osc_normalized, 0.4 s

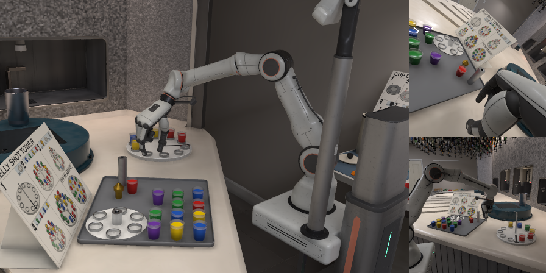R 605 320 103, 1 0 -100, 3 100 0, 29, tips 21 31 176, 21 102 178, 9 61 105, -14 57 94, -31 56 85. Camera -687 1247 719, 69 -64 -33, -66 -74 6

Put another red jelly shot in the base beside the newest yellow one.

[-0.246, 0.277, -0.005, 0.003, -0.011, 0.449, 0.57, 0.000, 0.000, 0.000, 0.000, 0.000, 0.000, 0.000, 0.000, 0.000, 0.000, 0.000, 0.000, 0.000, 0.000, 0.000]
